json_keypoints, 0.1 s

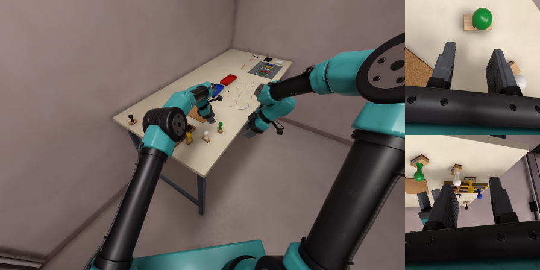R 554 -288 181, 14 47 -87, -96 27 0, 43. L 767 -154 94, -7 -49 -87, -99 15 0, 43. Camera 50 -10 703, 69 -8 -72, -12 -99 0
{"right": {"points": [537.4, -344.4, 285.3, 584.2, -296.6, 180.8, 523.4, -279.4, 180.6]}, "left": {"points": [775.7, -95.1, 197.8, 735.7, -149.5, 93.7, 798.1, -158.9, 93.7]}}

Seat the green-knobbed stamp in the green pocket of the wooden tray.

{"right": {"points": [537.3, -344.6, 285.3, 584.2, -296.8, 180.8, 523.4, -279.5, 180.5]}, "left": {"points": [764.8, -140.9, 201.8, 724.3, -194.9, 97.6, 786.6, -204.7, 97.7]}}
